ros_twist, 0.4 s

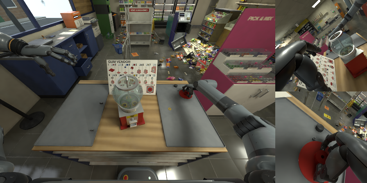R 689 -433 17, -4 10 -99, 99 10 -3, 18, tips 17 22 108, 26 70 109, 6 44 66, -13 41 59. L 520 361 383, 8 -40 -91, -19 90 -40, 96, tips 17 18 119, 30 -110 122, 6 -112 122, -18 -112 118. Base. Head 0 46. Camera 131 0 625, 70 0 -72, 0 -100 0

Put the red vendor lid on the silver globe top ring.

right_twist: {linear: {x: 0.000, y: 0.001, z: 0.080}, angular: {x: 0.00, y: 0.00, z: 0.00}}
right_gripper: {position: 0.003}
right_thumb: {thumb_x: 0.000, thumb_y: 0.000, thumb_z: 0.000}
right_index: {index_x: 0.000, index_y: 0.000, index_z: 0.000}
right_middle: {middle_x: 0.000, middle_y: 0.003, middle_z: -0.001}
right_ring: {ring_x: 0.000, ring_y: 0.000, ring_z: 0.000}
left_twist: {linear: {x: 0.000, y: 0.000, z: 0.000}, angular: {x: 0.00, y: 0.00, z: 0.00}}
left_gripper: {position: 0.096}
left_thumb: {thumb_x: 0.000, thumb_y: 0.000, thumb_z: 0.000}
left_index: {index_x: 0.000, index_y: 0.000, index_z: 0.000}
left_middle: {middle_x: 0.000, middle_y: 0.000, middle_z: 0.000}
left_ring: {ring_x: 0.000, ring_y: 0.000, ring_z: 0.000}
cmd_vel: {linear: {x: 0.000, y: 0.000}, angular: {z: 0.000}}
head: {pan: 0.00, tilt: 0.00}
